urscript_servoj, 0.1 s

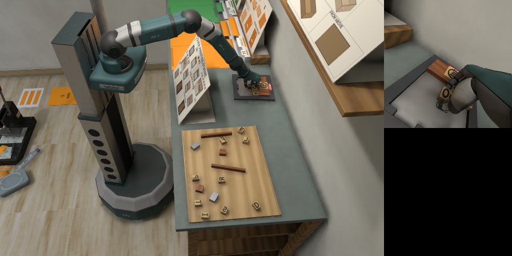R joints -23 73 71 -2 19, 691 293 26, -4 20 -98, 99 13 -1, 21, tips 15 21 125, 16 69 125, 6 45 63. Torso joints 786. Base. Camera 556 -1000 1172, -10 63 -77, 99 16 0
servoj([-0.3972, 1.2718, 1.2424, -0.0330, 0.3341])
rq_move(199)
set_thumb([0.015, 0.021, 0.125])
set_index([0.016, 0.069, 0.125])
set_middle([0.006, 0.045, 0.063])
set_torso([0.786])
set_base([0.000, 0.000, 0.0000])

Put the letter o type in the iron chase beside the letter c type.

servoj([-0.3962, 1.2573, 1.2507, -0.0258, 0.3342])
rq_move(193)
set_thumb([0.016, 0.021, 0.125])
set_index([0.016, 0.074, 0.125])
set_middle([0.006, 0.045, 0.064])
set_base([0.000, 0.000, 0.0004])
